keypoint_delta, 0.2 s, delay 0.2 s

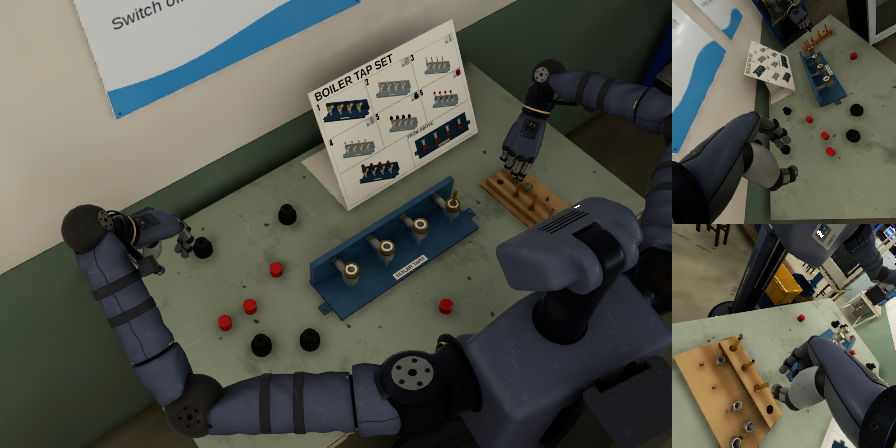R 423 1225 1027, -1 100 -1, -41 -1 -91, 9, tips 15 30 124, 16 64 125, 7 43 74, -10 40 66, -22 39 60. L -287 1045 676, 0 100 0, -62 0 -78, 35, tips 15 -22 124, 24 -72 125, 6 -72 126, -10 -40 66, -21 -39 59. Base. Camera 2139, 0 81 58, 100 0 0

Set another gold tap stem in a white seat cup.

R505516503504500505500501497t500500500i500500500m500500500r500500500l500500499 L499500500504501503498501496t500500500i500500500r500500499l500500500 B500500500
